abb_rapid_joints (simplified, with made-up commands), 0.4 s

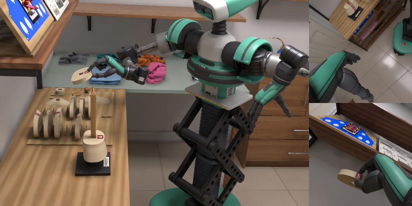R joints 60 47 -71 119 -41 -91 89, 580 -201 359, 87 -36 -34, 28 -20 94, 4, tips 15 33 124, 16 60 125, 7 45 63, -10 43 56, -22 42 51. L joints 70 97 -42 97 108 -101 -43, 338 494 362, -23 27 -93, -60 72 36, 96, tips 15 12 123, 21 -106 124, 4 -106 125, -13 -107 122, -28 -104 102. Torso joints 285. Base. Camera 1418 1063 910, -63 -66 -41, -74 67 6
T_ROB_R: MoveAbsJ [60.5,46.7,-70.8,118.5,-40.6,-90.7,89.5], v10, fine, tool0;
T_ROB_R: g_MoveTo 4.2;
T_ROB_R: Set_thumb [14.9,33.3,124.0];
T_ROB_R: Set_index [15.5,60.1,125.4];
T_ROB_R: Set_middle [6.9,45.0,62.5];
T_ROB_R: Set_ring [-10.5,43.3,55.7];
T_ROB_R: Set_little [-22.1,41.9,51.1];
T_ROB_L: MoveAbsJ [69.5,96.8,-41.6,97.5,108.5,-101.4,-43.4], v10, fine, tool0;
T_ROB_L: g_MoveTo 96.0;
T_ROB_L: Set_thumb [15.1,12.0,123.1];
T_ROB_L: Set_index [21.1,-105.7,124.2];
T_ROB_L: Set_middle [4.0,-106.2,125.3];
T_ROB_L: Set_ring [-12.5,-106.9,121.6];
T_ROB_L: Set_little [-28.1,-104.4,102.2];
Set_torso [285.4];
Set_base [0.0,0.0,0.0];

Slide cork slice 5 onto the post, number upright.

T_ROB_R: MoveAbsJ [64.1,30.0,-79.5,106.4,-58.4,-94.2,87.5], v300, fine, tool0;
T_ROB_R: g_MoveTo 0.0;
T_ROB_R: Set_thumb [15.8,46.9,119.4];
T_ROB_R: Set_index [17.7,46.6,120.9];
T_ROB_R: Set_ring [-10.7,43.6,55.3];
T_ROB_R: Set_little [-21.7,41.9,51.3];
T_ROB_L: MoveAbsJ [69.6,96.7,-41.5,97.4,108.4,-101.6,-43.4], v10, fine, tool0;
Set_torso [284.4];
Set_base [0.0,-0.1,0.0];
